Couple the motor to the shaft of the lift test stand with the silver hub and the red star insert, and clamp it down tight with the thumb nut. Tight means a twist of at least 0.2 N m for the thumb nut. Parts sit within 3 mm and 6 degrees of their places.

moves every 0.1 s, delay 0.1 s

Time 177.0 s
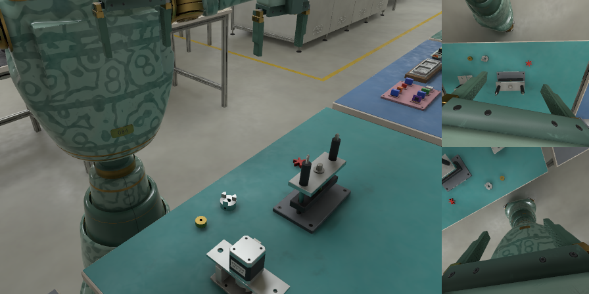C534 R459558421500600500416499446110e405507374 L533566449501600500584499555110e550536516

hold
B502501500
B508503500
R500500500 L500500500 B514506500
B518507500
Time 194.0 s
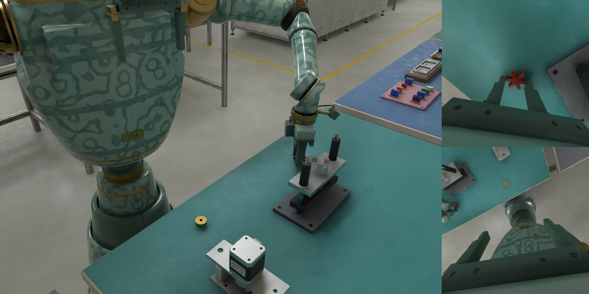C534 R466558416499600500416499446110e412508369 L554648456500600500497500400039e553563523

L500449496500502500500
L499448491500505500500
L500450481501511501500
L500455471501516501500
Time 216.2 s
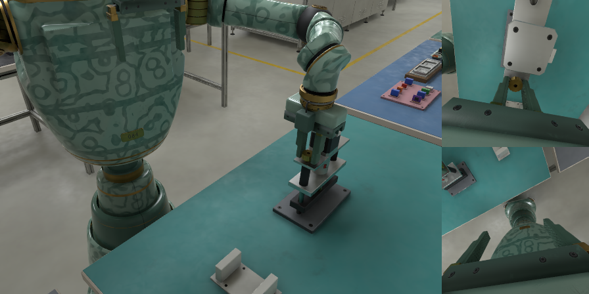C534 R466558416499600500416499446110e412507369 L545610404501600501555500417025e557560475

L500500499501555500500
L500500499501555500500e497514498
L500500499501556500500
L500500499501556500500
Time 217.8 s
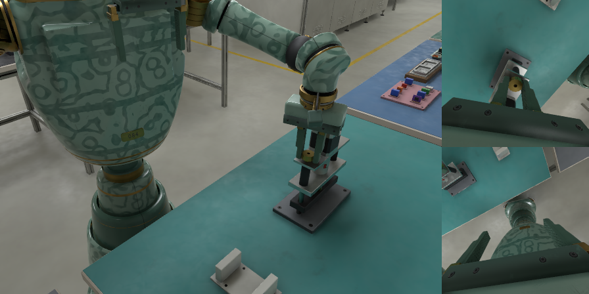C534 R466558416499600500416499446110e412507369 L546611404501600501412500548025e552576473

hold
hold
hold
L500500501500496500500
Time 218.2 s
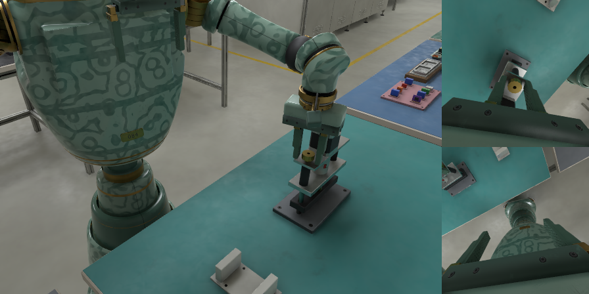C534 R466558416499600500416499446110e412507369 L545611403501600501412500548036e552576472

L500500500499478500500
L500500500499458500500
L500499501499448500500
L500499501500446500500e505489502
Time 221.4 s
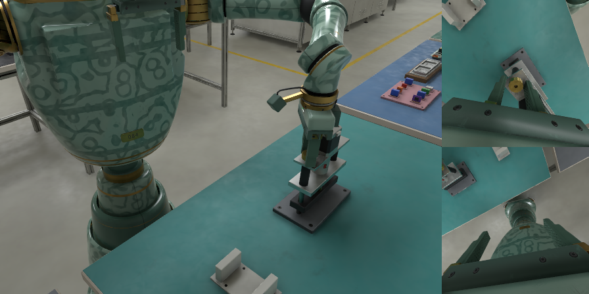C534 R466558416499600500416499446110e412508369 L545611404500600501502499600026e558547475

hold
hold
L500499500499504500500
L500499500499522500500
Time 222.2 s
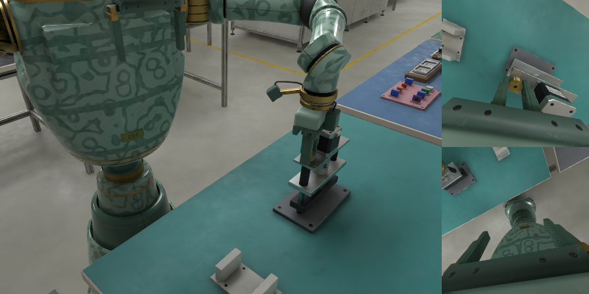C534 R466558416499600500416499446110e412508369 L545611404501600501567499574025e558550475

L499499499500555501500
L499499499501555501500
L499499499501554500500
L499499499500554500500
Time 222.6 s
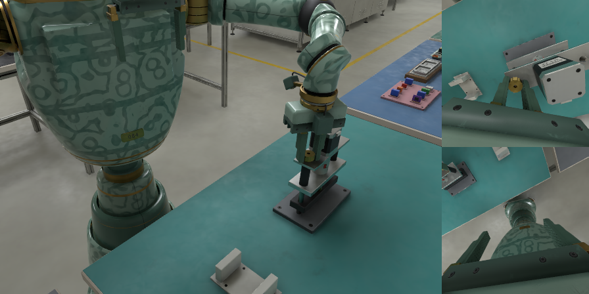C534 R466558416499600500416499446110e412508369 L545611404501600501600499504025e558554475

L499499499500554500500
L499499499501555500500
L499499499501555500500
L499499499501554501500
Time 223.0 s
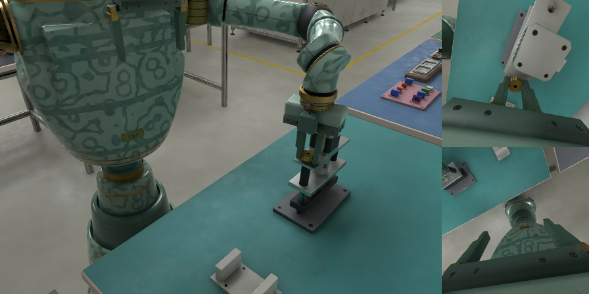C534 R466558416499600500416499446110e412508369 L545611404501600501573500431025e558558475

L499499499501554501500
L499499499500554501500
L499499499500554501500e497513498
L499499499501555500500
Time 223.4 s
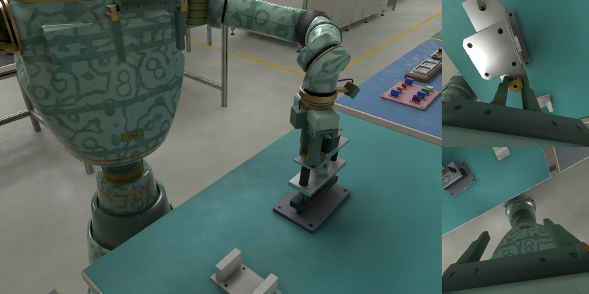C534 R466558416499600500416499446110e412507369 L545611404501600501503501400025e557563475

L499498499501555500500
L499498499501555500500
L499498499501555500500
L499498499501554500500
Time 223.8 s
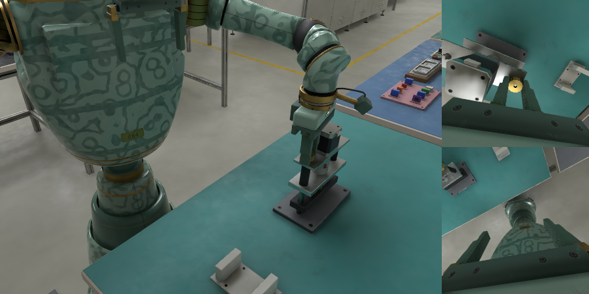C534 R466558416499600500416499446110e412507369 L545611404501600500437501422025e556567475

L499498499501554500500e495513495
L499498499501555500500
L499498498501555500500
L498498498501555500500
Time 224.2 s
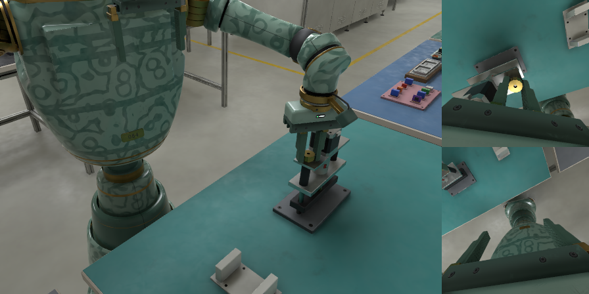C534 R466558416499600500416499446110e412507369 L545611404500600501400500500025e554573473

L498498498500551500500
L499498498500532500500
L499498499500513500500
hold
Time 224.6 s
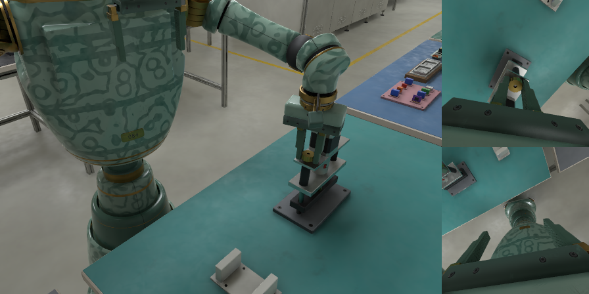C534 R466558416499600500416499446110e412507369 L545611404501600501412500547025e552576473

hold
L498498498500499500511
hold
L499498499
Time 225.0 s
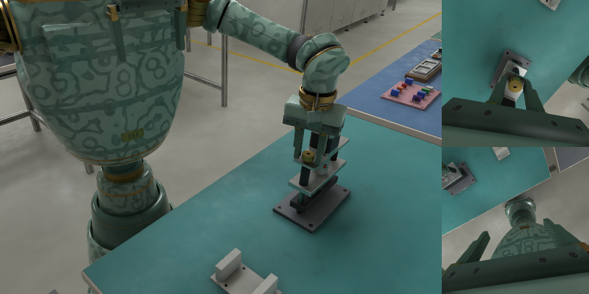C534 R466558416499600500416499446110e412507369 L545611404501600501412500547036e552576472

hold
L500499501500497500500
L500500501499478500500e501499501
L500500500499458500500
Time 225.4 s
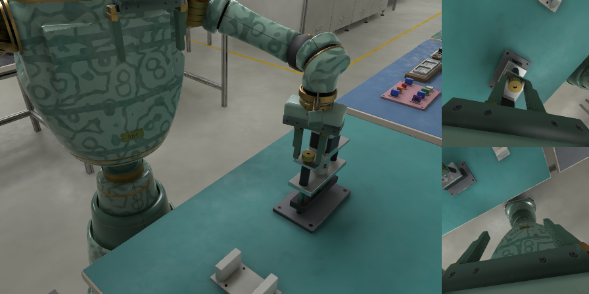C534 R466558416499600500416499446110e412508369 L545611404501600501407500536036e553575472

L499500500499448500500
L500499501499446500500
L500499501500446500500
L500499501500446500500
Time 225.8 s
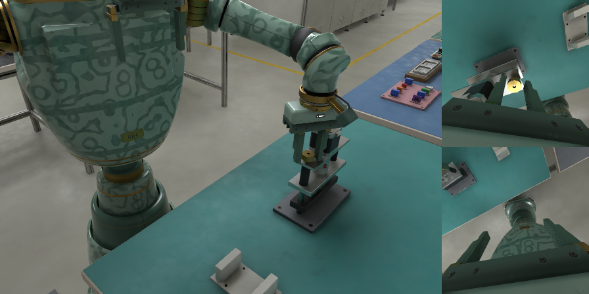C534 R466558416499600500416499446110e412508369 L545611404500600501409501460036e555570474

L500500500499446500500
L500500500499446499500
L499499501500446500500e502492501
L499499501500446500500
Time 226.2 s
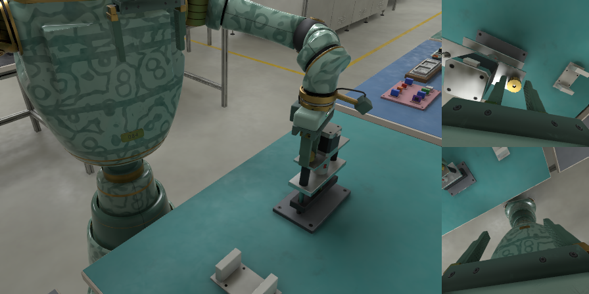C534 R466558416499600500416499446110e412507369 L545611404501600501465501406036e556565474

L500499500500446500500
L500499500499446499500
L500499501499447499500
L500500501500446500500
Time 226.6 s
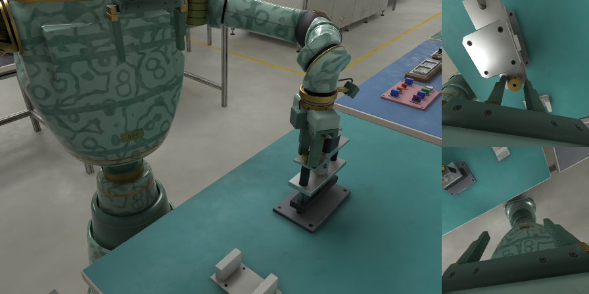C534 R466558416499600500416499446110e412508369 L545611404501600501542500409036e557561475

L500500501500446500500
L500499500499446500500
L499499500499446500500
L499499500500446500500
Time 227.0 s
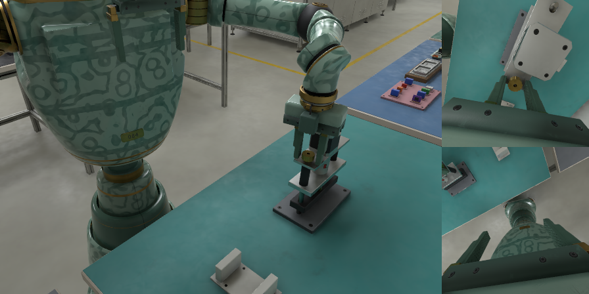C534 R466558416499600500416499446110e412507369 L545611404501600501594500467036e558556475

L500499500500446500500
L500499500499447500500
L500500501499446500500
L499500501500446500500
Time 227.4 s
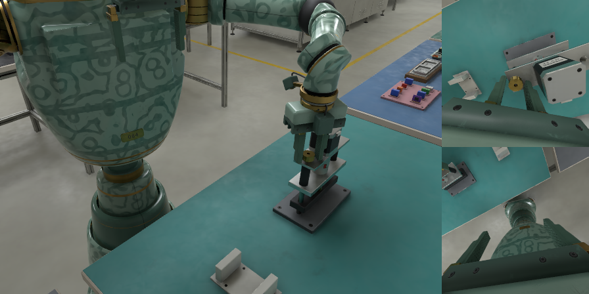C534 R466558416499600500416499446110e412507369 L545611404501600501590499544036e558552475

L499499500500446500500
L499499500499446500500
L500499501499447500500
L500499501500450500500
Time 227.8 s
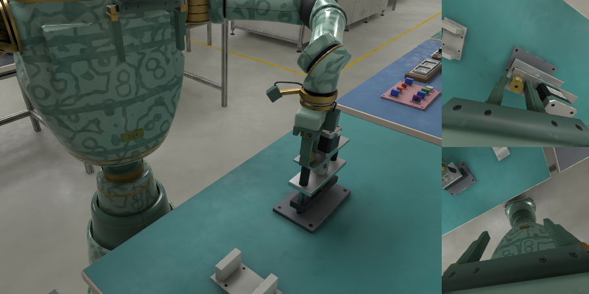C534 R466558416499600500416499446110e412507369 L545611404501600501532499595036e558548475

L500499500500468500500
hold
L500500500500498500500
L500500501500500500500
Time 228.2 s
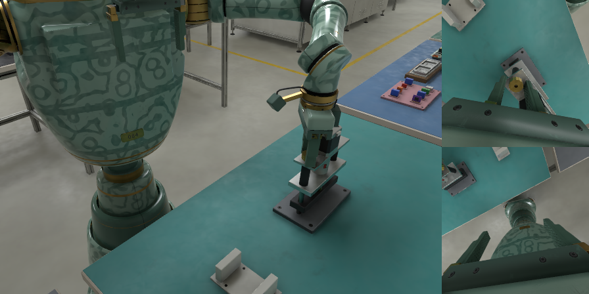C534 R466558416499600500416499446110e412507369 L545611404500600501503499600036e558547475

L499500501500500500464
L499499500
hold
hold
L499499500500504500500
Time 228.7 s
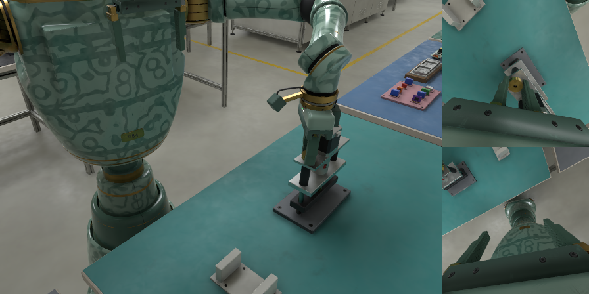C534 R466558416499600500416499446110e412507369 L545611404500600501503499600025e558547475

L499499500500523500500
L499499500500543500500
L499499500500552500500
L499499500500554500500
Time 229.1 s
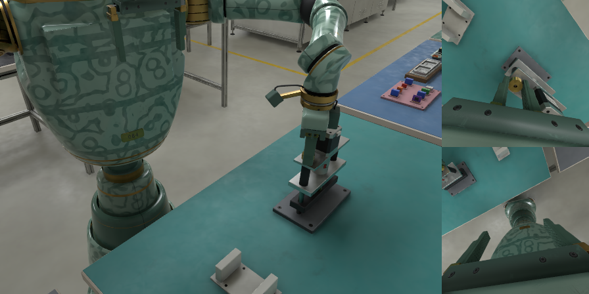C534 R466558416499600500416499446110e412507369 L545611404501600501544499590025e558549475

L499499500501554500500
L499499500501554500500
L499499500501554500500
L499499500501554500500
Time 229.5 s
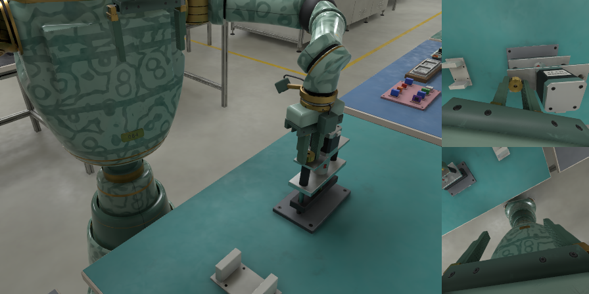C534 R466558416499600500416499446110e412507369 L545611404501600501595499532025e558553475

L499499500501554500500
L499499500501554500500
L499499499500554500500
L499498499500554501500
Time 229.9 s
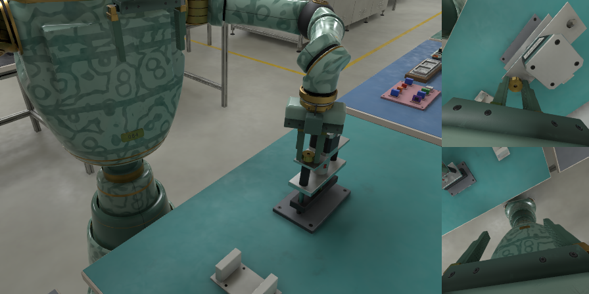C534 R466558416499600500416499446110e412507369 L545611404501600501589500455025e558557475

L499498499501554501500
L499498499501554500500e498512499
L499498499501554500500
L499498499501554500500
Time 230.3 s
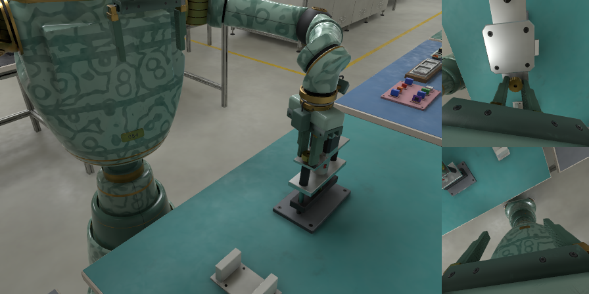C534 R466558416499600500416499446110e412508369 L545611404501600501530501405025e557562475

L499498499501554500500
L499498499501554500500
L499498499501555500500
L499498499501555500500
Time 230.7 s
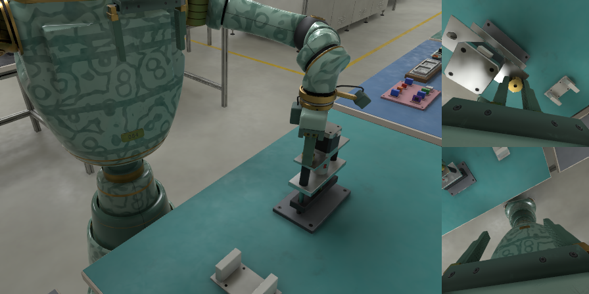C534 R466558416499600500416499446110e412508369 L545611404501600501453501412025e556566475

L499498499501554500500e495513496
L499498498501554500500
L499498498501554500500
L499498498500554500500
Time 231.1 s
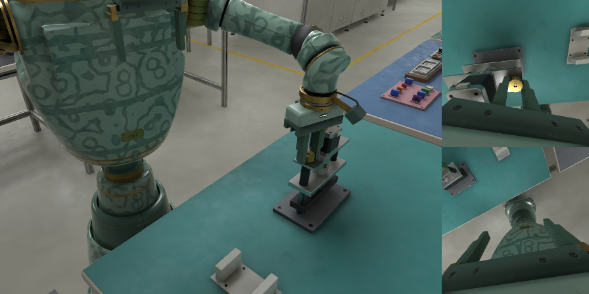C534 R466558416499600500416499446110e412507369 L545611404501600501404501472025e554572474

L499498498500554500500
L498497498500551500500
L498497498500532500500
L498497498500512500500
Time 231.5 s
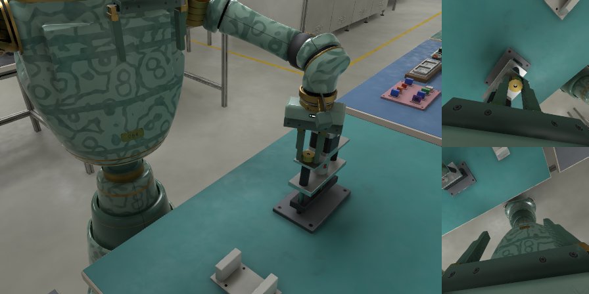C534 R467558416499600500416499446110e412507369 L546611404501600501410501544025e552576473

hold
hold
L498497498500500501511
hold
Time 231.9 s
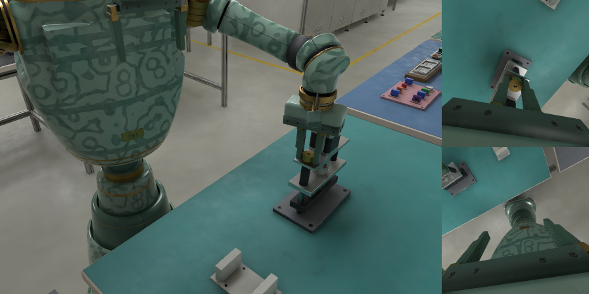C534 R466558416499600500416499446110e412507369 L545611404501600501412500548031e552575473

L499499499500496500500e499502499
L500500501500477499500e501498501
L500500501500458499500
L500500501499448500500
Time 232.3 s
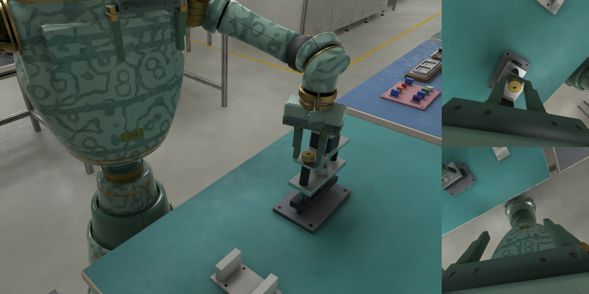C534 R466558416499600500416499446110e412507369 L545611404501600501404500528036e553574473

L500500501499447500500
L500499501499446500500
L500499500499446500500
L500499500500447500500
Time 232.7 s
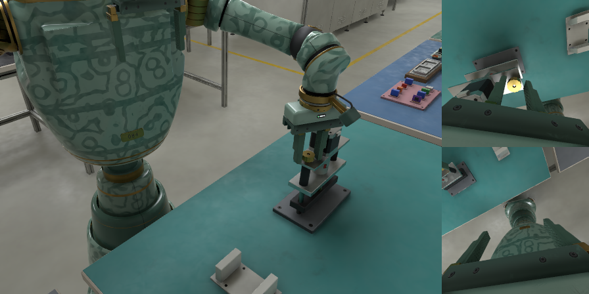C534 R466558416499600500416499446110e412507369 L545611404501600501412501452036e555568474

L500500500500447500500
L500500501500447499500e503491502
L500499501499447499500
L499499501499447500500
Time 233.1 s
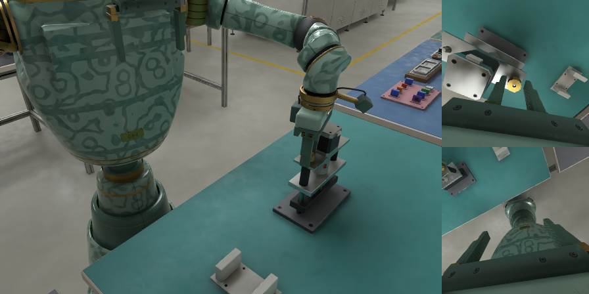C534 R466558416499600500416499446110e412508369 L545611404501600501471501404036e557564475

L499499500499446500500
L500499500500446500500
L500499500500447500500
L500499501500447500500
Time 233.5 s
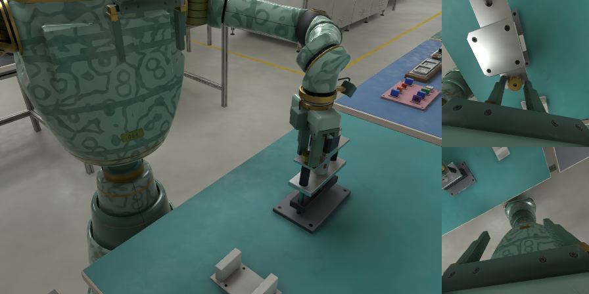C534 R466558416499600500416499446110e412508369 L545611404501600501548501412036e557559475

L500500501499447500500
L500499500499446500500
L499499500500446500500
L499499500500447500500
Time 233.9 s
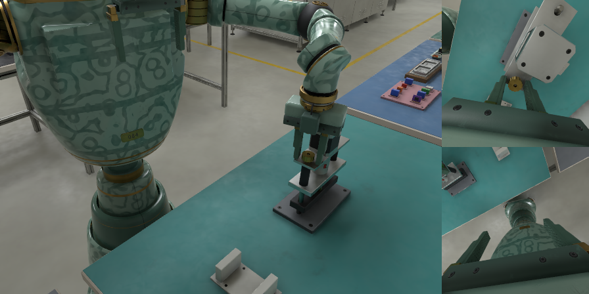C534 R466558416499600500416499446110e412508369 L545611404501600501596500473036e558555475

L499500500500447500500
L500499501499447500500
L500499501499447500500
L500499501500446500500
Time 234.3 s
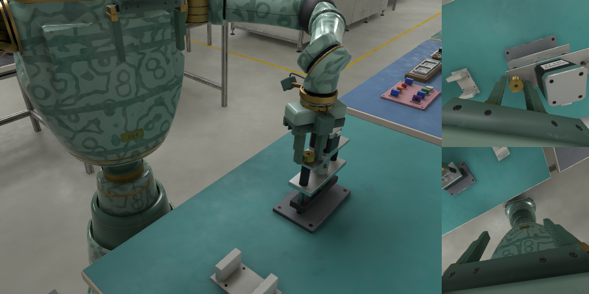C534 R466558416499600500416499446110e412508369 L545611404501600501587499549036e558551475

L499499500500446500500
L499500500500447499500
L500500500500451499500
L500499500499469500500
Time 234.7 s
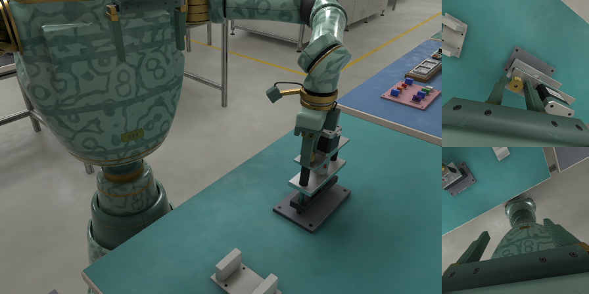C534 R466558416499600500416499446110e412508369 L545611404501600501528498596036e558547474

L500499500499488500500
L500499501500498500500
hold
hold
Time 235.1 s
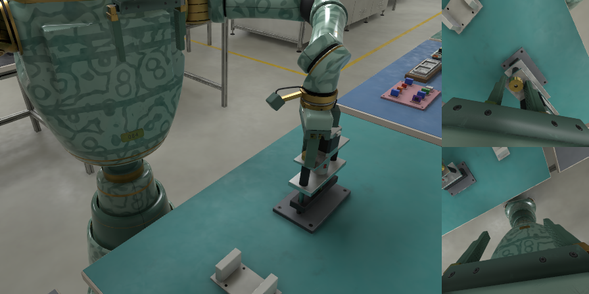C534 R466558416499600500416499446110e412508369 L545611404501600501509499600036e558546475

L499500500500501500464
hold
hold
hold
L500500500500503500500
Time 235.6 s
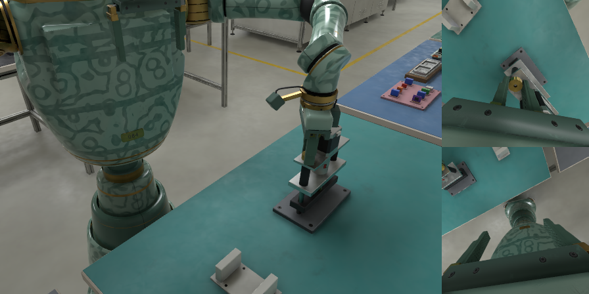C534 R466558416499600500416499446110e412508369 L545611404501600501510499600025e558546475

L499500500500521500500
L499500500500542500500
L499500499500552501500
L499499499500554501500
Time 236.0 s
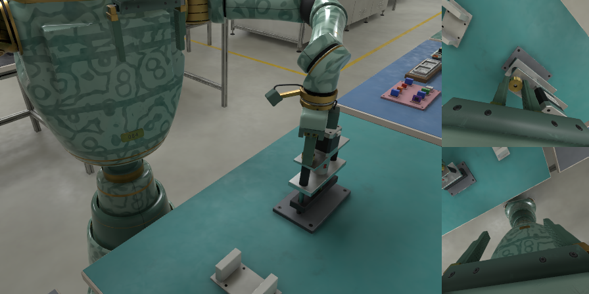C534 R466558416499600500416499446110e412508369 L545611404501600501548499588025e558549475

L499499499500553500500
L499499499500553500500
L499499499501554500500
L499499499501555500500
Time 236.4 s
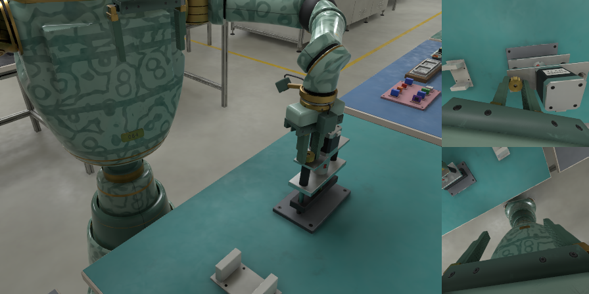C534 R466558416499600500416499446110e412508369 L545611404501600501596499529025e558553475

L499499499501554500500
L499499499500554501500e499512501
L499499499500554501500
L499499499500554501500
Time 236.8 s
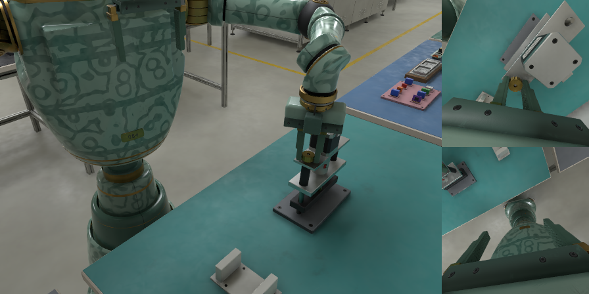C534 R466558416499600500416499446110e412507369 L545611404501600501588500452025e558557475

L499499499501554500500
L499499499501554500500
L499499499501554501500
L499499499501554501500
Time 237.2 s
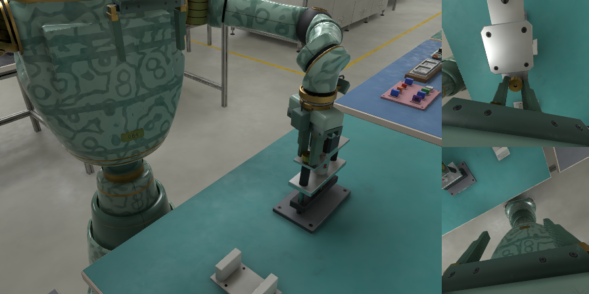C534 R466558416499600500416499446110e412508369 L545611404501600501528500404025e557561475

L499499499501554500500
L499499499501554500500e496513497
L499499499501554500500
L499498499501554500500
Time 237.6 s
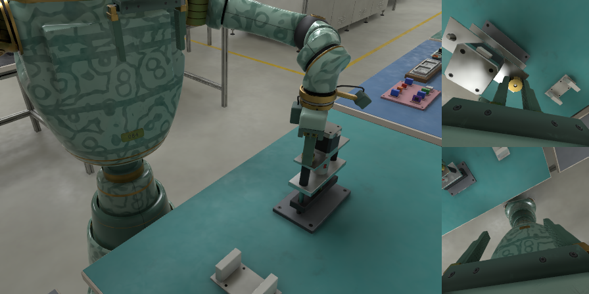C534 R466558416499600500416499446110e412507369 L545611404501600501452501412025e556566475

L499498499501554500500
L499498498501554500500
L499498498500554500500
L499498498500554500500e495515496
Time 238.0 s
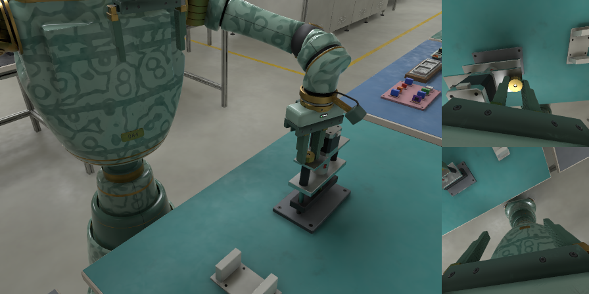C534 R466558416499600500416499446110e412507369 L545611404500600502404501472025e554571474

L499498498500554500500
L498498498500551501500
L498498498500532501500
L498498498500512500500
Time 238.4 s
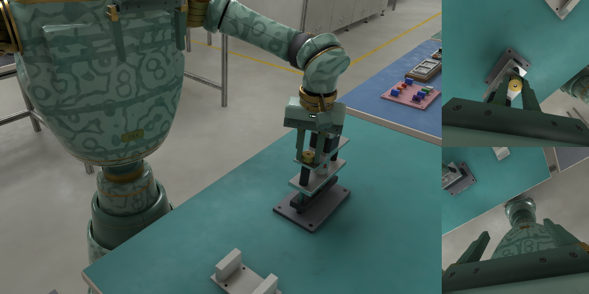C534 R466558416499600500416499446110e412508369 L545611404501600501410500544025e553576473

hold
L499498498499501500500
hold
hold
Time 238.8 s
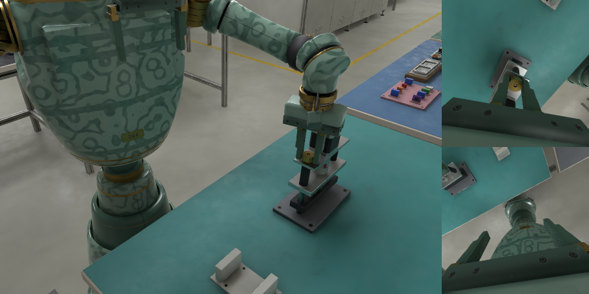C534 R466558416499600500416499446110e412508369 L545611404501600501412500548025e552576473

L498498498499500500511
hold
hold
L500499500
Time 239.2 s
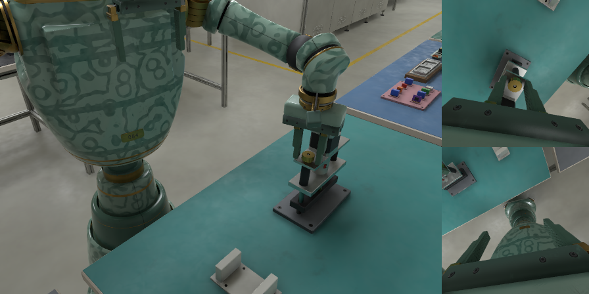C534 R466558416499600500416499446110e412508369 L545611403501600501412500548036e552576472

L500499501500496500500
L500500501500478500500
L500500500499459500500
L500499500499449500500
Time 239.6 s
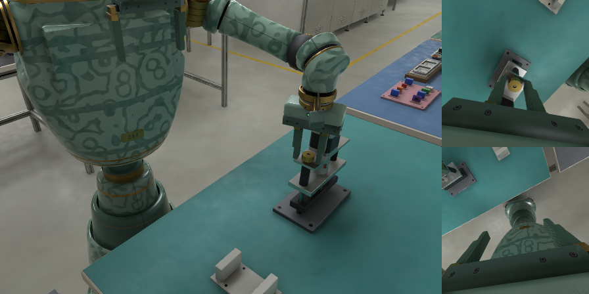C534 R466558416499600500416499446110e412508369 L545611404501600501404501528036e553573473

L500499501499448500500e504490502
L500500501500448500500
L500500501500447500500
L500499501499447500500
